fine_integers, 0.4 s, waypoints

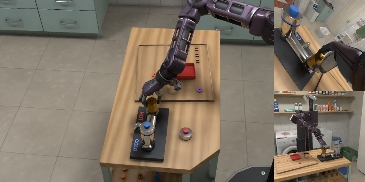R 501 -289 106, -1 0 -100, 98 -18 -1, 35, tips 14 15 104, 20 62 105, 6 62 105, -8 33 49, -18 33 45. Base. Camera 886 755 1319, -21 -67 -72, -93 35 -6
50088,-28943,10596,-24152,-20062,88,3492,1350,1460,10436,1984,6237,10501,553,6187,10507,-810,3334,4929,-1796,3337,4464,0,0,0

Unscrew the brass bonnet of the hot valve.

50041,-28839,10553,-17664,-25872,21,2087,1406,3270,10053,1887,5231,10317,544,5347,10278,-814,3422,4849,-1787,3436,4325,-4,13,-1
